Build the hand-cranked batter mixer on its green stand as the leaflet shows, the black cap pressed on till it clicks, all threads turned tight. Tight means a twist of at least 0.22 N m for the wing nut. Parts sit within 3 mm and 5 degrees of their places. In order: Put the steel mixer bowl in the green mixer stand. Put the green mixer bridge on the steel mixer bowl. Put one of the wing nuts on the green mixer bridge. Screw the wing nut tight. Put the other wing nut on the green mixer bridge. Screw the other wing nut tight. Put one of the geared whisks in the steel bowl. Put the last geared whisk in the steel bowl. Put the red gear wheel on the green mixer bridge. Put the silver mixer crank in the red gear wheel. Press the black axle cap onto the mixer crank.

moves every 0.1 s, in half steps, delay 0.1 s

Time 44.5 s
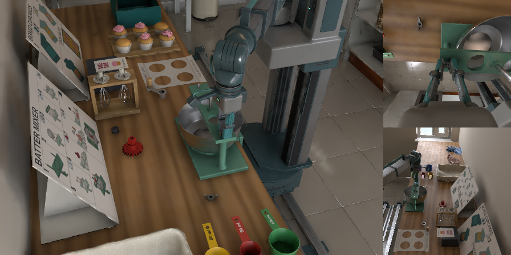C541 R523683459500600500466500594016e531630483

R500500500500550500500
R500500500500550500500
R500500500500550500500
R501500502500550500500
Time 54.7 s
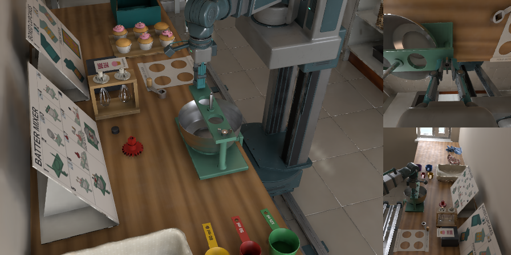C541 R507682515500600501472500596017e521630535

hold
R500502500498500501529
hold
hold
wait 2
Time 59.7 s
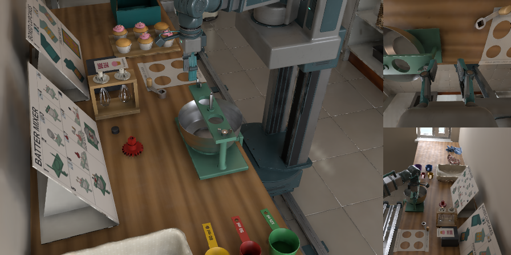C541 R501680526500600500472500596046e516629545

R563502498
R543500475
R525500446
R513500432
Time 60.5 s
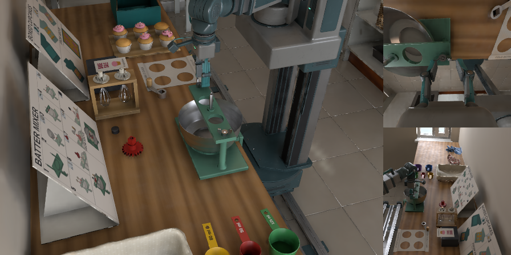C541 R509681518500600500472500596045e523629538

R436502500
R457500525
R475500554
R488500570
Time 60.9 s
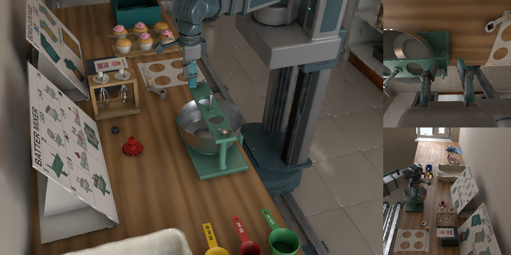C541 R499681519500600500472500596047e514629539

R514500560
R542500541
R565500524
R575500517
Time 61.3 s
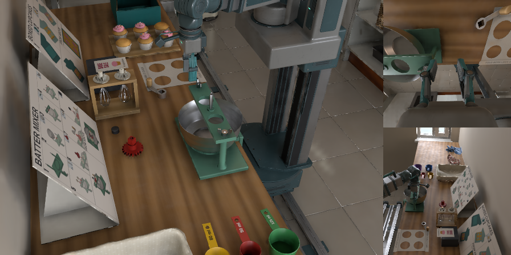C541 R501681526500600500472500596046e516629545

R563500498
R543502475
R525502446
R511502431
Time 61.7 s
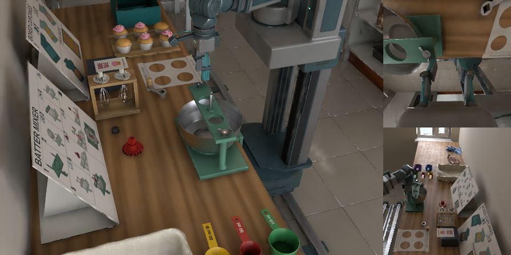C541 R511681526499600500472500596045e524629547

R478504442
R449506459
R456510473
R481512476
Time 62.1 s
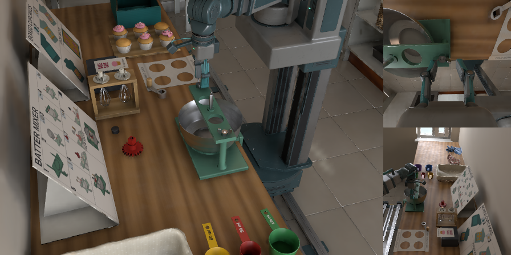C541 R508681518500600500472500596045e523630538

R501512481
hold
hold
hold
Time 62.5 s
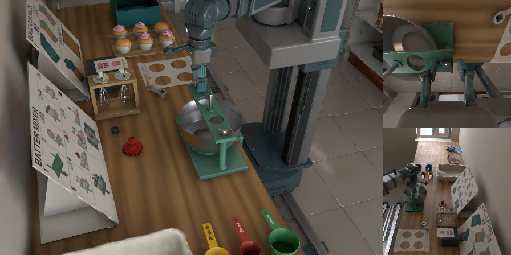C541 R507683515500600500472500596046e521631535

hold
R500500500500500500462
R500500500
hold
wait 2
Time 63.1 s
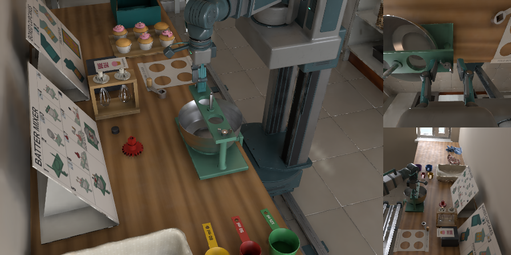C541 R507683515500600500472500596035e521631536

hold
hold
hold
hold
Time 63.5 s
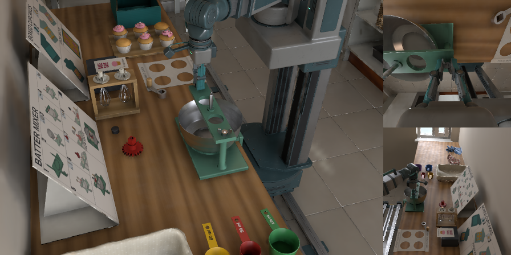C541 R507683515500600500472500596016e521631535

hold
R500500500500514500500
R500500500500530500500
R500500500500542500500
R500500500500548500500
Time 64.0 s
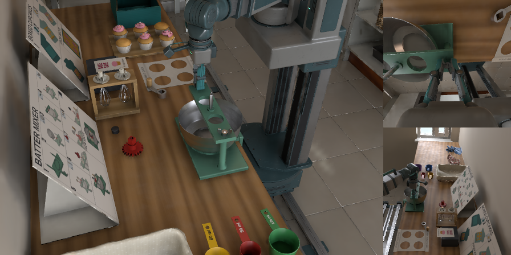C541 R507683515500600500480500598016e521631535

R500500500500550500500
R500500500500550500500
R500500500500550500500
R500500500500550500500
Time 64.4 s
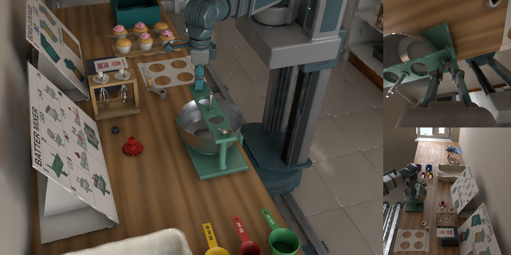C541 R507683515500600500503500600016e521631535

R500500500500550500500
R500500500500550500500
R500500500500550500500
R500500500500550500500
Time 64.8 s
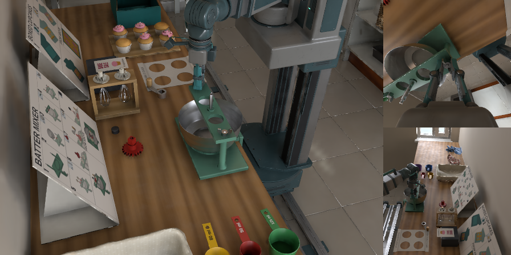C541 R507683515500600500532500595016e521631535

R500500500500552500500
R500500500500550500500
R500500500500542500500
R500500500500532500500
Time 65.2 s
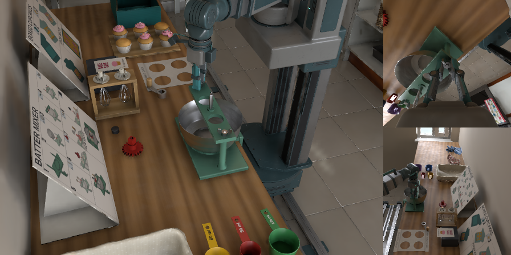C541 R507683515500600500553500585016e521631535

R500500500500526500500
R500500500500492500500
hold
hold
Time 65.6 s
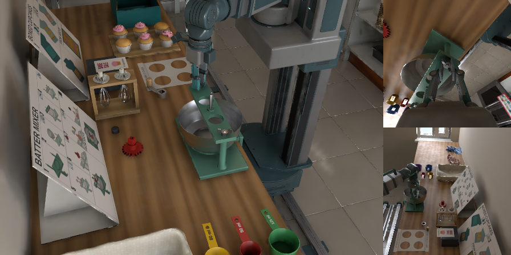C541 R507683515500600500563500578016e521631535

hold
hold
R500500500500498500518
hold
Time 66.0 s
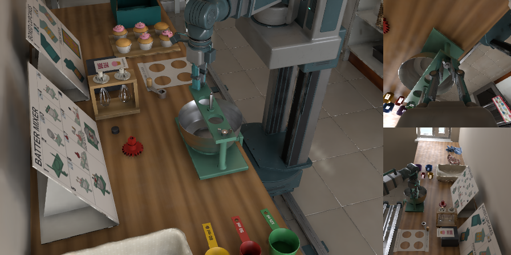C541 R507683515500600500558500581016e521631535

hold
hold
hold
hold
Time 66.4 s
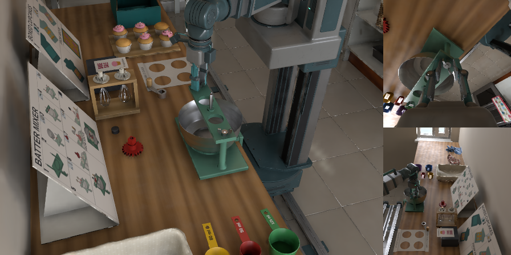C541 R507683515500600500558500582033e521631535

hold
hold
R500480500
R498460501
R488440504
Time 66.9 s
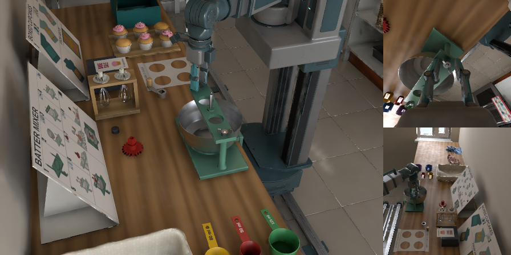C541 R507681515500600500558500582034e521629535

R472434508
R439444517
R403458527500498500500
R376472535
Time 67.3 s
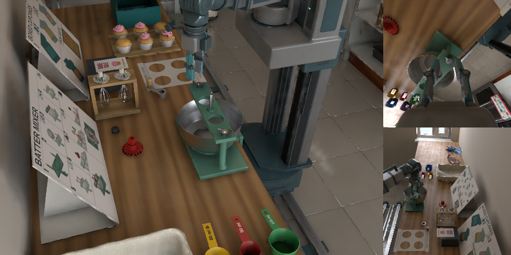C541 R502673516500600500557500582034e518623536

R361482538
R356488540500498500500
R354494541
R353498542500498500500
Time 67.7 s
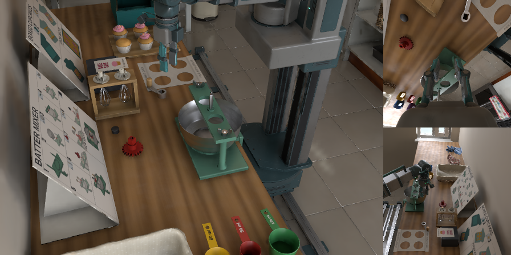C541 R481670522500600500557500583034e500619539

R353502542501498502500
R356508540501496502500
R364512538
R388518532
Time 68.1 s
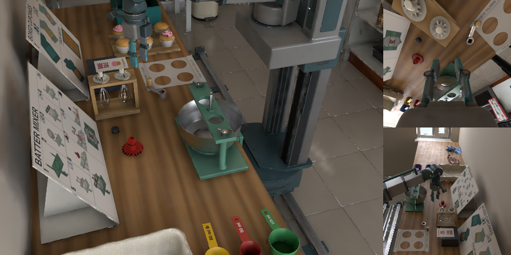C541 R458670528500600500555500583034e480619543

R416520525
R450516513
hold
R492504502
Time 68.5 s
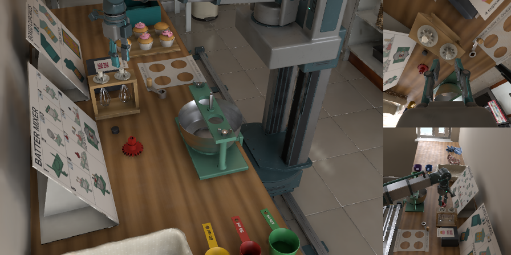C541 R445673532500600500555500584034e465621546

hold
hold
R500508504
R502518508500502500500
R503532510
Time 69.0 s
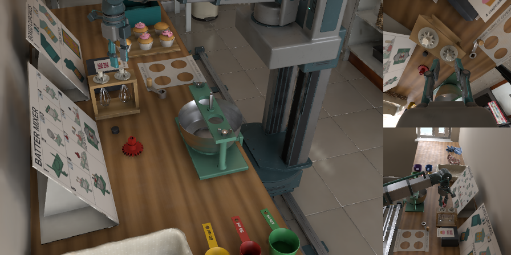C541 R445674532500600500555500584034e465622546

R502542508
R503542505
R501536502
R501524502
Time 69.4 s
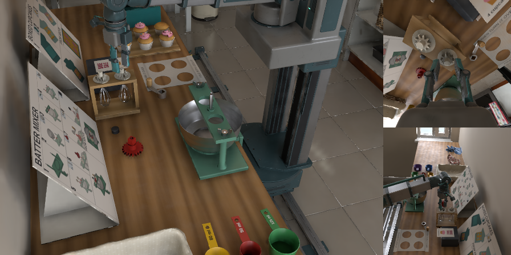C541 R445680533500600500555500583034e466626547

hold
hold
R500502500500500500473
hold
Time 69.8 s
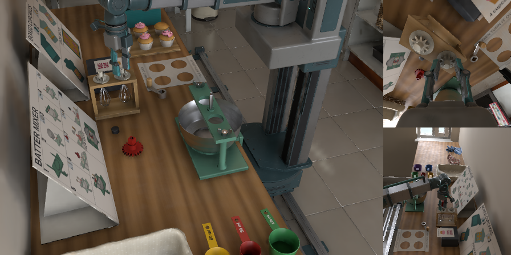C541 R445682533500600500555500583034e466629547

hold
hold
hold
hold
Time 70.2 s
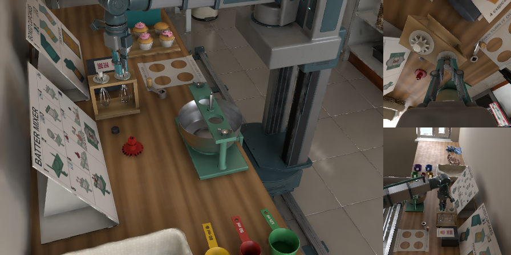C541 R445682533500600500555500583014e466629547

hold
hold
R500480500
R500454500
R500416500
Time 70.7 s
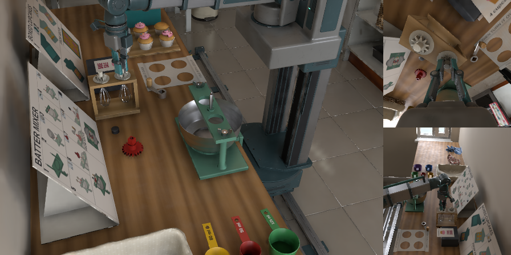C541 R445681533500600500555500583013e466627547

R500386500
R500366500
R502356499
R510362490
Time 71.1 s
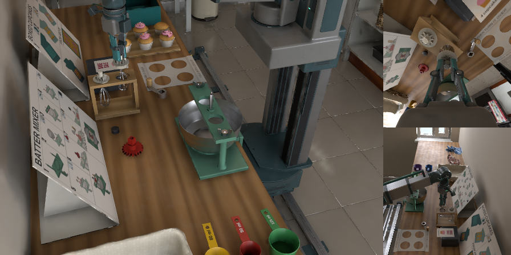C541 R445664533500600500555500583013e465611547

R524376478
R552404454
R581430432
R605454417
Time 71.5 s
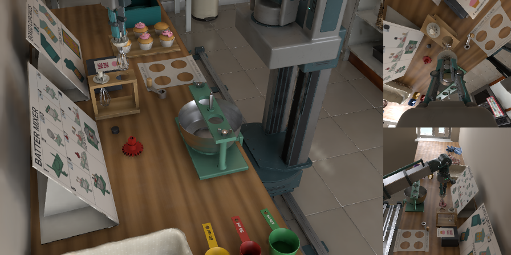C541 R450645529500600500555500583013e470596542

R618472412
R624484414
R628492418
R633500422
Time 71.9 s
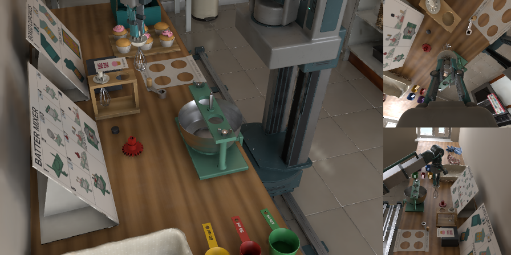C541 R465641518499600500555500583013e482593533

R637506429
R640512435
R639518442499498498500
R638526449
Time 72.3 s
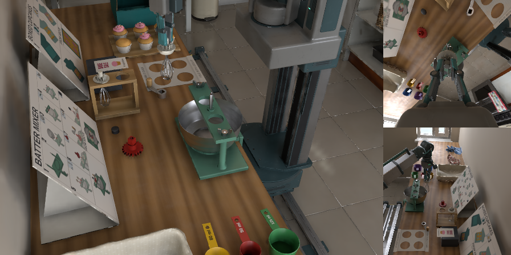C541 R489641505499600500555500583013e505595522

R631534457
R606540469
R576540480
R542530489
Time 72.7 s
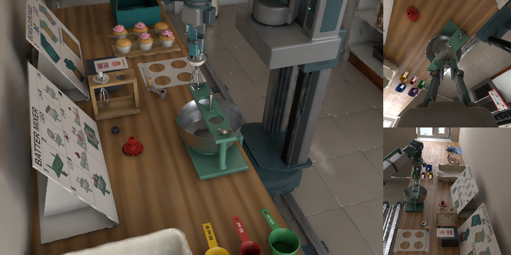C541 R506646499500600500555500584013e518598519

hold
R508506498
hold
hold
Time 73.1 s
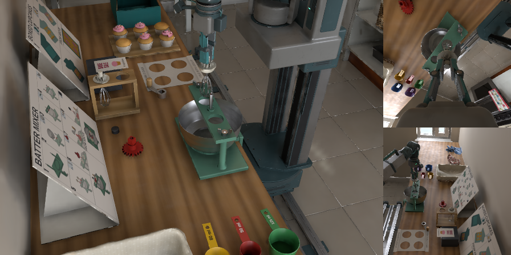C541 R512649498500600500555500584013e523602518

hold
R500512500
R500526500
R500542500
